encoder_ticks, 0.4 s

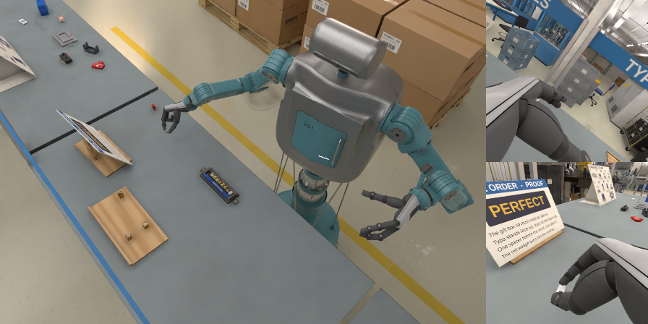R joints -25 28 41 122 16 -63 84, 342 -573 83, 61 7 -79, 12 -99 0, 6, tips 15 31 125, 16 59 126, 7 45 64. L joints 2 52 36 139 78 -61 88, 417 281 384, 39 -89 -25, -90 -42 8, 96, tips 15 12 123, 21 -106 124, 4 -106 125. Torso joints 357. Base. Camera 1039 290 1251, -51 -34 -79, -59 80 3
1762,2367,2510,3439,2234,1327,3005,6,15,31,125,16,59,126,7,45,64,2065,2645,2458,3627,2939,1353,3047,96,15,12,123,21,-106,124,4,-106,125,357,0,0,2048

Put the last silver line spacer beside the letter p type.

1720,2490,2408,3446,2434,1465,2854,0,16,39,122,17,50,123,7,44,65,2065,2644,2458,3627,2939,1354,3046,96,15,12,123,21,-106,124,4,-106,125,357,0,0,2048
